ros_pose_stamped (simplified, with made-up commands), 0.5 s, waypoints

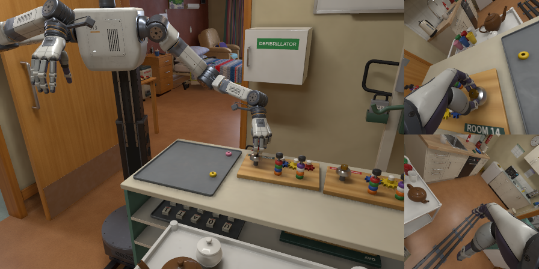R 624 20 448, 0 0 -100, 100 0 0, 96, tips 15 -12 123, 21 106 124, 4 106 125, -13 107 122, -28 104 102. L 341 659 89, -1 -1 -100, -100 -8 1, 26, tips 15 -27 124, 24 -67 125, 6 -68 126, -10 -42 58, -22 -41 53. Base. Camera 1474 485 640, -92 -5 -39, -4 100 -2
right_pose: {position: {x: 0.6236, y: 0.0203, z: 0.4483}, orientation: {x: -0.707, y: -0.707, z: 0.000, w: 0.000}}
right_gripper: {position: 0.0960}
right_thumb: {thumb_x: 0.0149, thumb_y: -0.0120, thumb_z: 0.1231}
right_index: {index_x: 0.0211, index_y: 0.1056, index_z: 0.1242}
right_middle: {middle_x: 0.0039, middle_y: 0.1063, middle_z: 0.1253}
right_ring: {ring_x: -0.0125, ring_y: 0.1067, ring_z: 0.1216}
right_little: {little_x: -0.0281, little_y: 0.1044, little_z: 0.1022}
left_pose: {position: {x: 0.3411, y: 0.6590, z: 0.0889}, orientation: {x: 0.735, y: -0.678, z: 0.000, w: 0.007}}
left_gripper: {position: 0.0259}
left_thumb: {thumb_x: 0.0146, thumb_y: -0.0266, thumb_z: 0.1241}
left_index: {index_x: 0.0241, index_y: -0.0670, index_z: 0.1251}
left_middle: {middle_x: 0.0059, middle_y: -0.0681, middle_z: 0.1256}
left_ring: {ring_x: -0.0103, ring_y: -0.0416, ring_z: 0.0583}
left_little: {little_x: -0.0224, little_y: -0.0411, little_z: 0.0531}
base: {forward: 0.0000, left: 0.0000, turn_left: 0.000}

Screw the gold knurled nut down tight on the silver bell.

right_pose: {position: {x: 0.6246, y: 0.0205, z: 0.4480}, orientation: {x: -0.707, y: -0.707, z: 0.000, w: 0.000}}
left_pose: {position: {x: 0.3433, y: 0.6591, z: 0.0880}, orientation: {x: 0.969, y: -0.247, z: 0.000, w: 0.003}}
left_gripper: {position: 0.0266}
left_thumb: {thumb_x: 0.0147, thumb_y: -0.0261, thumb_z: 0.1241}
left_index: {index_x: 0.0240, index_y: -0.0671, index_z: 0.1251}
left_middle: {middle_x: 0.0059, middle_y: -0.0669, middle_z: 0.1255}
left_ring: {ring_x: -0.0103, ring_y: -0.0417, ring_z: 0.0623}
left_little: {little_x: -0.0218, little_y: -0.0401, little_z: 0.0573}
